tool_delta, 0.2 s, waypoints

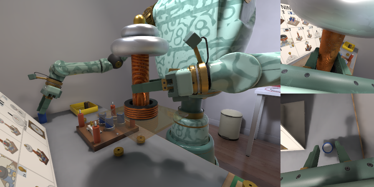R -466 203 563, -34 87 -36, -73 -1 68, 43. L -1 58 324, -94 17 29, 30 1 95, 42. Base. Camera 1046, 0 23 97, 100 2 0

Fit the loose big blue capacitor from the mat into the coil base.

R491500514500500500500 L502500499500501500490 B500500500
